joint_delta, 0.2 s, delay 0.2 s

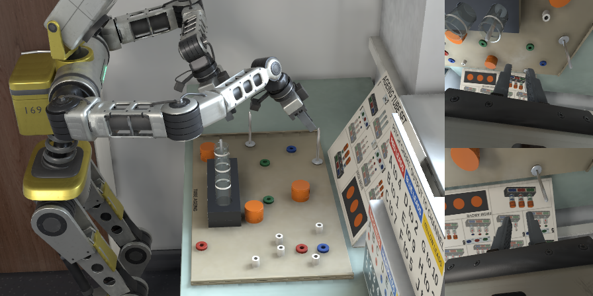R joints 98 23 -94 71 -105 66 -136, 649 -97 186, 55 9 -83, -15 99 1, 26. L joints 100 12 -86 103 75 -88 79, 442 -42 195, 43 -10 -90, 21 98 -1, 26. Torso joints 415. Base. Camera 408 -1764 1214, 0 84 -55, 100 -3 -3

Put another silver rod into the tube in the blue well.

R461343496299496463464500 L465657495507517550312500
